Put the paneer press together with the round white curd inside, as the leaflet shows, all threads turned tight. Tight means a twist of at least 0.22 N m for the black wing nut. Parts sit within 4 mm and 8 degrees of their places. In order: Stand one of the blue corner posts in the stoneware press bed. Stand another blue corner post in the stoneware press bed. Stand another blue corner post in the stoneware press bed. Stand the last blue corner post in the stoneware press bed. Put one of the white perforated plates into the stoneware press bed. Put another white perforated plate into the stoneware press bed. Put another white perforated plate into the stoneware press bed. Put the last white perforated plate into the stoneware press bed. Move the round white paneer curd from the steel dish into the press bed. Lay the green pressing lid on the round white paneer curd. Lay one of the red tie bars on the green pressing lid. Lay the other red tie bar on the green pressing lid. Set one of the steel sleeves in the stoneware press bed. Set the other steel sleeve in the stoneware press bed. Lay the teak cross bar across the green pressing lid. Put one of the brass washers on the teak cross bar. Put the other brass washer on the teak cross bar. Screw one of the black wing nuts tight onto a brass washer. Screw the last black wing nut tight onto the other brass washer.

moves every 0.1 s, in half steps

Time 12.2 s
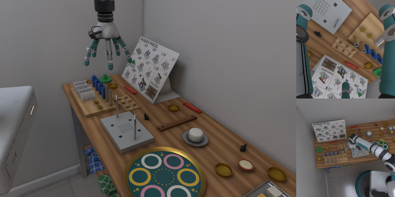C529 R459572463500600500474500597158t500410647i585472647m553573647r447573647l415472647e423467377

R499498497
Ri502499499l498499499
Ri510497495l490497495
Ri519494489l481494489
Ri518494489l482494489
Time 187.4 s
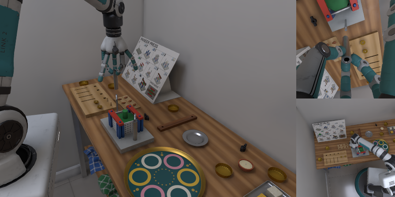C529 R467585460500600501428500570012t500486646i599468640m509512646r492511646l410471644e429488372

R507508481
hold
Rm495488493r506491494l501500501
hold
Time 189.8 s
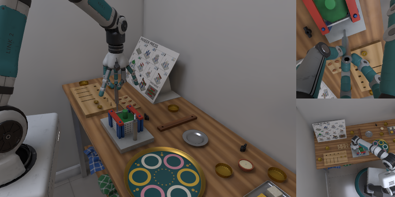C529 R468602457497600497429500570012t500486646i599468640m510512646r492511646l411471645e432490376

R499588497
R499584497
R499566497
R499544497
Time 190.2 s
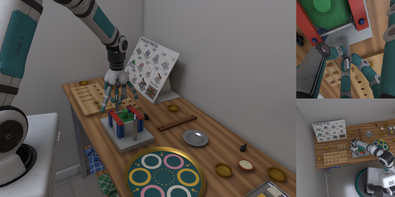C529 R468619457497600497429500570012t500486646i599468640m510512646r492511646l411471645e436495384

R497520497
hold
Rt501515491m494488492r504492495
R499500497
Rt501511494m495490495r503494497
Rt500504498m498497499r501498499
R499498497t500499500m500500501r500501500
Rm501500500
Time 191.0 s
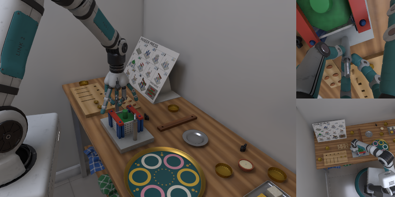C529 R468620457497600497429500570014t500485646i599468640m510513647r492511646l411471645e436496385

Rt500499500m501500500r499500500
Rm501501499r499501499
Rt500497499m502502499r498502499
R499494497t500493499i504499497m504506499r495506500l492497496
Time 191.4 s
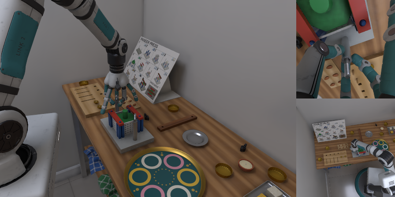C529 R468620457497600497429500570018t500483646i600468640m511514646r491513645l411471645e436496385

R499490497t500489500i507498495m506508500r494509501l485495492
R499478497t500488501i507498494m506510501r492510502l485495491
R499462497t500489501i507498494m507510501r492511501l489496492
R503428497500502500500t500489500i507498494m507510500r492510500l494498495
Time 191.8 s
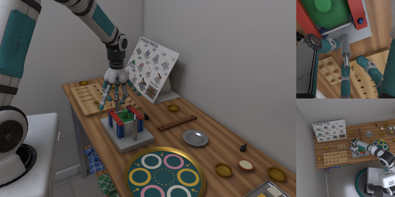C529 R468614457497600497429500571046t500469647i607466634m518525647r482524647l397466638e435494383

R512402496501504498500t500489500i506498494m507510500r493510500
R545406494501506498500i504498496m504507500l494498495
R582430493500508500500
R607460494500510500500
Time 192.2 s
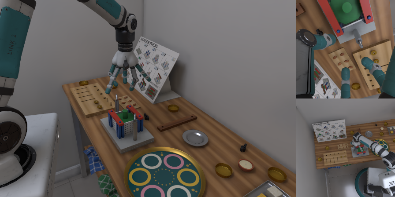C529 R480597457498600498433500574064t500460647i612463630m523533647r477532647l393465635e435491377

R619482492501510498500l496499497
R621494491501510498500l496499497
R621498491501510498500i501500500l496499497
R621502491501510498500l496499496
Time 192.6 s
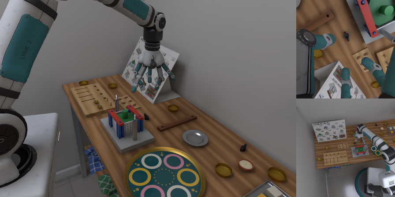C529 R507596456498600498439500579065t500459647i613463629m523533647r476533647l390464632e447497381

R619508492501510498500
R611528491501510496500
R597554492501510496500
R567582494503510497500
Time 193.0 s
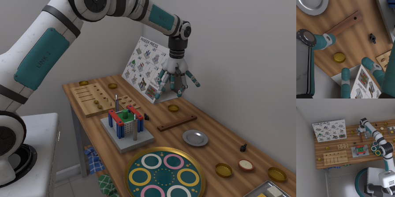C529 R528602455499600498444501583065t500459647i613463629m523533647r476533647l387463629e461508386

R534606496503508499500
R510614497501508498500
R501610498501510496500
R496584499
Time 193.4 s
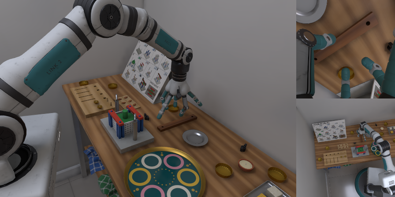C529 R533629455500600499450500587065t500459647i613463629m523533647r476533647l387463629e468518391

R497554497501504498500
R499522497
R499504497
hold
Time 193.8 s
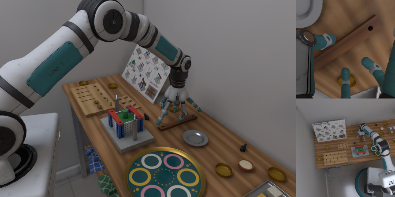C529 R533634455500600500451501587065t500459647i613463629m523533647r476533647l387463629e469521392

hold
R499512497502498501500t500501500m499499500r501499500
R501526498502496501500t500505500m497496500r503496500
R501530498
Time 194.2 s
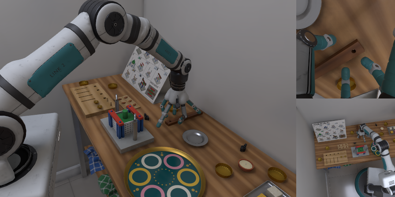C529 R533637455500600500450500587062t500461647i613463629m523532647r477532647l387463629e470523393

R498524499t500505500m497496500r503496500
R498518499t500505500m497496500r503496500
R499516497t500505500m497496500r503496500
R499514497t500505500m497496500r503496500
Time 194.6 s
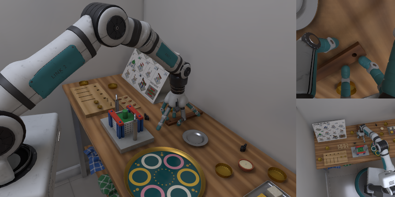C529 R533641455500600501450499586050t500468647i613463629m520527646r480527646l387463629e471525394

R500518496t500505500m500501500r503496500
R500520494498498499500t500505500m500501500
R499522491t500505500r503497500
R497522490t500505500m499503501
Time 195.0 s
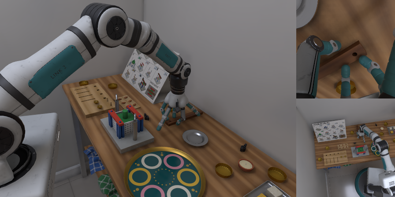C529 R534641456500600502449498586045t500474647i613463629m522526645r482525646l387463629e471525394

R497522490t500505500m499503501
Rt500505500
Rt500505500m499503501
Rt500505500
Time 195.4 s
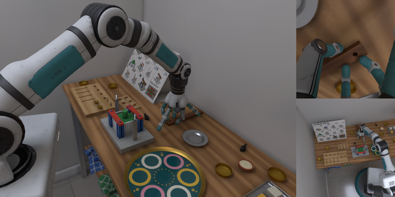C529 R534641456500600503449498586041t500480647i613463629m522526645r482525646l387463629e471525394

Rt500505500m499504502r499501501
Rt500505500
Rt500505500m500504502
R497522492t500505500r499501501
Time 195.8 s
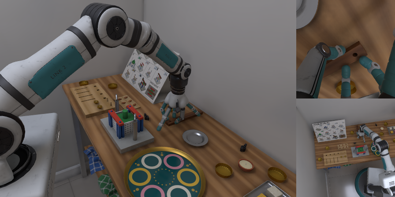C529 R534641456500600503449498586037t500486647i613463629m522527645r482526646l387463629e471525393

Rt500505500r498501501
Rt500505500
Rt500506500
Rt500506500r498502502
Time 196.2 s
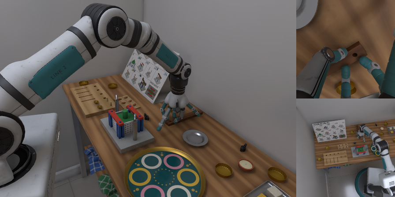C529 R534641456500600502449498586033t500493647i613463629m522527645r482526645l387463629e471525394

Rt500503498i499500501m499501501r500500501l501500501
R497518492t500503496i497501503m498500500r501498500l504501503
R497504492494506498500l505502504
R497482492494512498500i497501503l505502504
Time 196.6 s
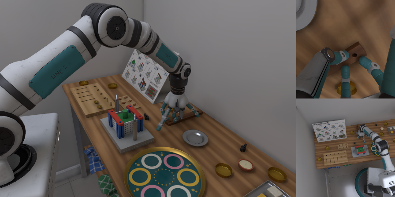C529 R534641455500600501452499587030t500497643i611464631m520527645r482525645l391465632e471525394

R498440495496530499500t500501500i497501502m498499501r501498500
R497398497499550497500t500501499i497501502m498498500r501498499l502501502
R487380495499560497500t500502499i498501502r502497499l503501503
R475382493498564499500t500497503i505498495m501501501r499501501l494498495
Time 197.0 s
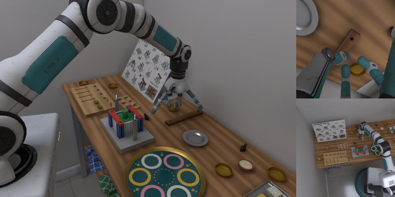C529 R533623455501600500481500598026t500498643i608465634m519526645r483523644l393466634e466516390

R450398489500566500500t500498504m499499502r500500502l494498495
R422416485501566498500r500500502
R398438480501564498500m498497501r502498501
R388458478500564500500m497496500r503497500
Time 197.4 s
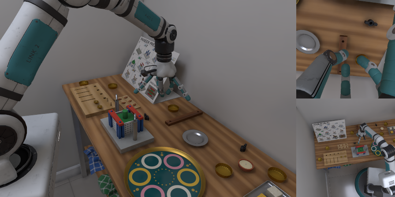C529 R514604451503600500535499594026t500496647i609464633m518524647r483523647l388464630e453501382

R415478482500548500500i504499496m497495500r503496500
R462492492500522500500m497495500r503496500
Rm497495500r502496500
Rm496495500r503496500
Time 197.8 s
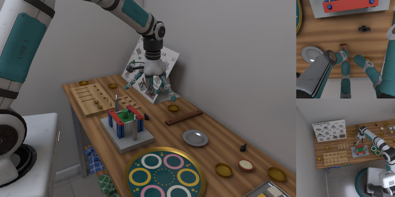C529 R507602450503600499550499587019t500496647i609464633m515520647r486519647l388464630e447496378

Rm496495500r503496500
Rm496495499r503496500
Rm496495499r503496500
Rm496495500r503496500
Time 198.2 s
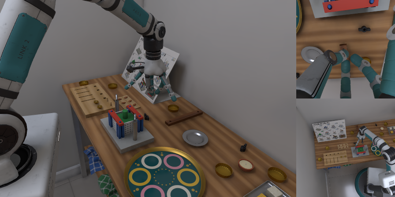C529 R507602450503600499549499587010t500496647i609465633m510513647r490514647l388464630e447496378

Rm497496500r503496500
R503500499500498500500t500492500i502499498
R516510504500486500500t500488500m501501500r499501500
R534524513500472500500t500486500m504505500r497504500
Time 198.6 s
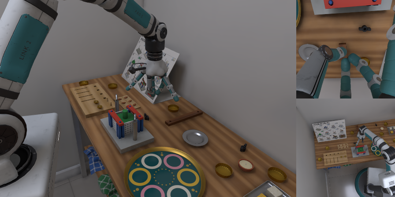C529 R508603450503600499546500589009t500490647i608464633m508511647r492511647l388464630e448497379

R562546524500452500500t500487500m506508500r495507500
R586562533499434502500t500488500i504499496m507510500r493509500
R595570537499424502500t500489500m507510500r493510500
R594570539499424502500t500489500i503500498m507510500r493510500
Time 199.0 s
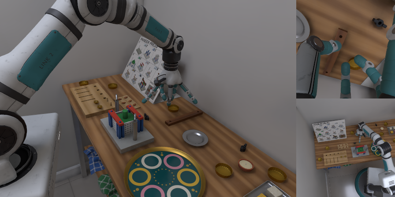C529 R528618459501600499495501600038t500473647i608465633m516521646r485521647l388464630e461511389

R591566537502426501500t500489500m507510500r493510500
R582564532502430501500t500489500i504499496m507510500r493510500
R555556519502448501500t500492500
R526544510503468499500
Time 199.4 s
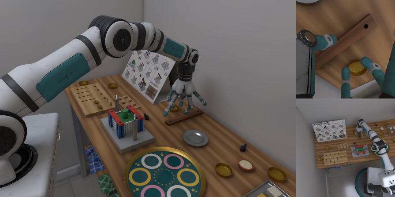C529 R542631465499600500452500588062t500460647i612464630m523532647r477532647l388464630e473533397

R507522503501484498500
hold
R499498497
hold
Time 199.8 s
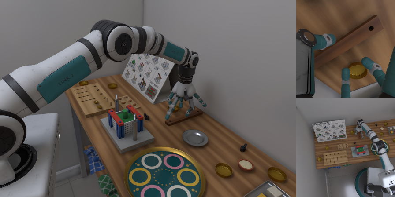C529 R543633466500600500448500586065t500460647i612464629m524533647r477533647l388464630e474536398

R499500497t500502500m499499500r501498500
R499512497t500505500m497496500r503496500
R501524498t500505500
R501528498t500505500m497496500r503496500
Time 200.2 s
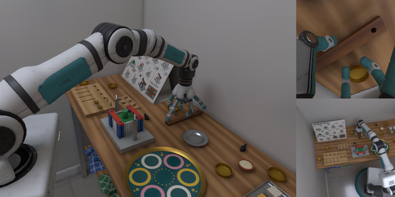C529 R543637466500600499448500586056t500464647i612464629m521529647r479529647l388464630e475538398

R499524497503502499500t500505500m497496500r503496500
R498518499t500505500m497496500r503496500
R499516497500500500500t500505500m497496500r503496500
R499514497t500505500m497496500r503496500
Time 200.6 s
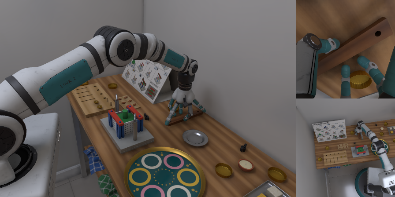C529 R543641466500600500449500586046t500469647i612464629m518526647r482525647l388464630e476540399

R499510497t500505500m497496500r503496500
R496504499t500505500m497496500r503496500
R497504497t500505500m497496500r503496500
Rt500505500m497496500r503496500
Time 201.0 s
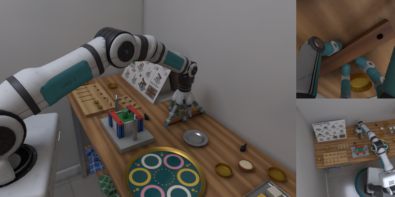C529 R543644466500600500449500586034t500476647i612464629m515521647r485521647l388464630e476541399

R499500497t500505500m497496500r503496500
Rt500503499m499498499r501498499
Rt500509495i497501503m496493496r504493496l503501503
Rt500514492i494502505m493489493r507489493l506502505
Rt500516491m492488493r508488493
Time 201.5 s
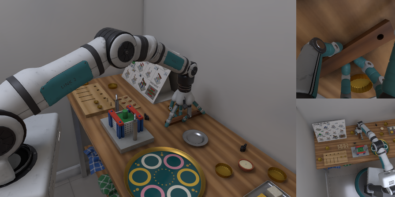C529 R543644466500600500449500586030t500478647i611464630m514519646r487519647l389464631e476541399

R499494497i494502505m492488493r508488493l506502505
R499476497500506500500i494502505m493488494l506502505
R499452497500514500500i494502505m494488494r506487494l506502505
R495416496501534498500i494502504m495488494r505487494l506502504
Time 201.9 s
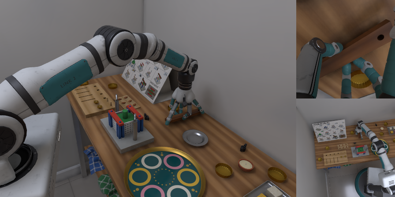C529 R543639466500600500453500588028t500478646i603467637m512519646r489519646l397467637e475539399

R488388493500552500500t500516492i493502504l506502504
R464382488500562500500i493502504l506502504
R435396479500566500500i493502504l506502504
R407420468500566500500i493502504m496487494
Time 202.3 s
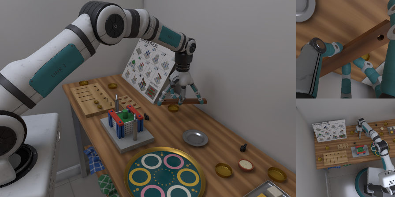C529 R536617463501600500495500600028t500478646i595469642m512519646r488519646l404469642e468521393

R390442464500564500500
R382460461498564499500t500516491i496501502r504487494l501500500
R380470462497566501500
R378474460499566502500
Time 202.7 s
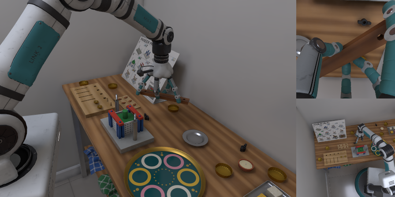C529 R511607455501600499543500590028t500478646i590471645m512518646r488519646l407470644e452501384

R378474460500566500500m497487494r503487494l502501501
R380474460500564500500
R386476462500560500500
R415488471499544502500
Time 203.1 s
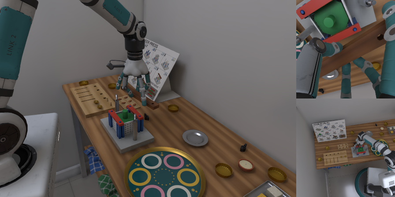C529 R486602447502600499580499560028t500478646i590471645m512518646r488518646l408471644e436489372

R445500481499524502500
R475506493499510502500
R493506497r502486494l502500500
hold
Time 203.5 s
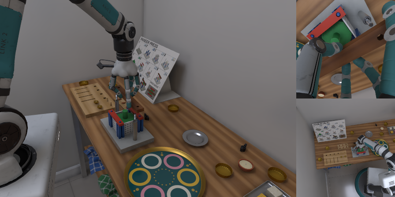C529 R479603445501600499586500550028t500478646i590471645m512518646r488518646l409471645e433488370

hold
R499498497m498487495l501500500
hold
hold
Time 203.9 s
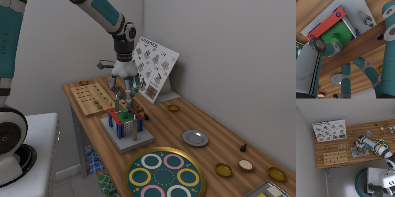C529 R479603444501600499586500550028t500478646i590471645m512518646r488518646l411471645e433488370

hold
R491502495497500501500
R487506491495498502500
R487506491496498500500m499487494r501486494
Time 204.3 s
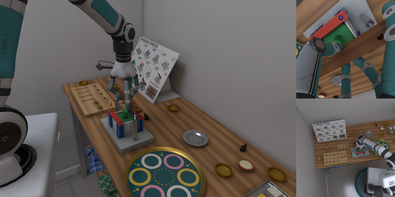C529 R477604444500600497586502551028t500478646i590471645m512518646r488518646l412471645e433488370

R490504494497500501500
R493504497
R496504499
R499506497
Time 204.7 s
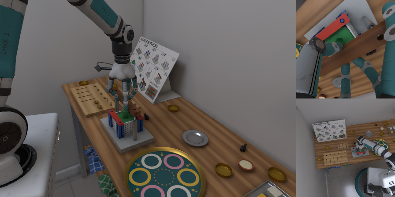C529 R476605443500600495586503551028t500477647i590471645m512518646r487518646l412471645e433488371

R499506497m500487495
R501506498
R499504497
R499504497
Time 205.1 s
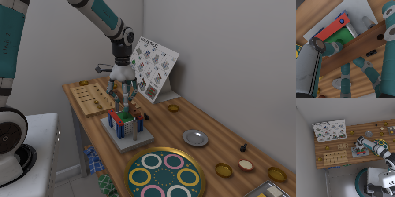C529 R476607443499600495586503551028t500477647i590471645m512518646r487517646l412471645e434489372

R499504497
R499504497
R499504497
Rt500518490m501487495r500486494
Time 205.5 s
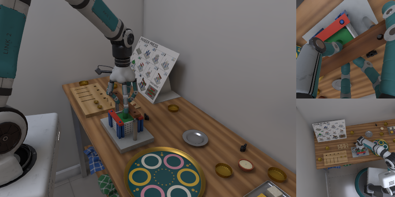C529 R476609443499600495586503551028t500477647i590471645m512518646r487517646l412471645e434489372

hold
hold
R501512498
R501526498502500501500
R499530497
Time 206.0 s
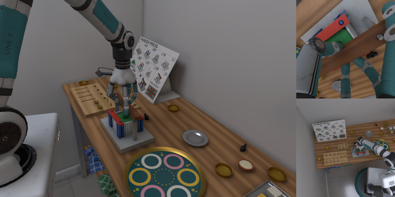C529 R476611443499600496586503551028t500477647i590471645m513517646r487517646l412471645e435490374

R500524496501500503500
R500512496
R499502497502500501500
Rm502487496r499487495
